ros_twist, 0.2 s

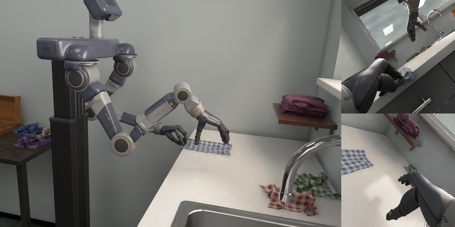R 580 -106 1039, 7 4 -100, 91 42 8, 96, tips 15 -10 123, 21 104 125, 4 104 126, -12 104 121, -28 103 103. L 418 141 917, 73 -24 -64, -61 20 -77, 0, tips 15 -43 124, 23 -53 126, 3 -56 124, -12 -49 120, -28 -49 110. Base. Camera 690 -1249 1442, -23 94 -25, 97 25 5

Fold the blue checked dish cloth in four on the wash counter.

right_twist: {linear: {x: 0.000, y: 0.000, z: 0.000}, angular: {x: 0.00, y: 0.00, z: 0.00}}
right_gripper: {position: 0.096}
right_thumb: {thumb_x: 0.000, thumb_y: 0.000, thumb_z: 0.000}
right_index: {index_x: 0.000, index_y: 0.000, index_z: 0.000}
right_middle: {middle_x: 0.000, middle_y: 0.000, middle_z: 0.000}
right_ring: {ring_x: 0.000, ring_y: 0.000, ring_z: 0.000}
right_little: {little_x: 0.000, little_y: 0.000, little_z: 0.000}
left_twist: {linear: {x: -0.001, y: -0.002, z: 0.008}, angular: {x: 0.00, y: 0.00, z: 0.00}}
left_gripper: {position: 0.000}
left_thumb: {thumb_x: 0.000, thumb_y: 0.000, thumb_z: 0.000}
left_index: {index_x: 0.000, index_y: 0.000, index_z: 0.000}
left_middle: {middle_x: 0.000, middle_y: 0.000, middle_z: 0.000}
left_ring: {ring_x: 0.000, ring_y: 0.000, ring_z: 0.000}
left_little: {little_x: 0.000, little_y: 0.000, little_z: 0.000}
cmd_vel: {linear: {x: 0.000, y: 0.000}, angular: {z: 0.00}}
